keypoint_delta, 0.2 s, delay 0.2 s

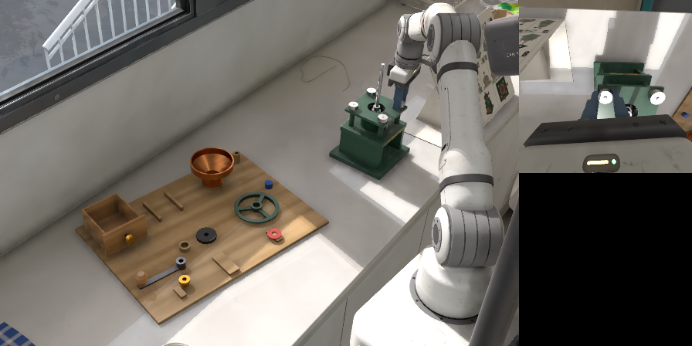R 403 1054 1594, -2 100 0, -53 -1 -85, 25. Base. Camera 1233, 1 64 77, 100 -2 0

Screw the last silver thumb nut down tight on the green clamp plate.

R500496498497501462504501535 B500500500
